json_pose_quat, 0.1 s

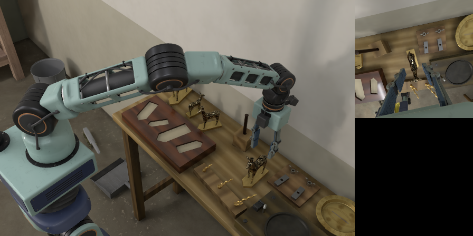R 547 -386 166, -1 0 -100, -4 -100 0, 55. Base. Camera -243 -759 1081, 52 50 -69, 69 -72 0
{"arm": {"position": [0.547, -0.386, 0.166], "rotation": [0.002, 1.000, -0.018, -0.003], "gripper": 0.055}, "base": [0.000, 0.000, 0.000]}

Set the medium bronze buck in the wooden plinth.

{"arm": {"position": [0.547, -0.384, 0.152]}}
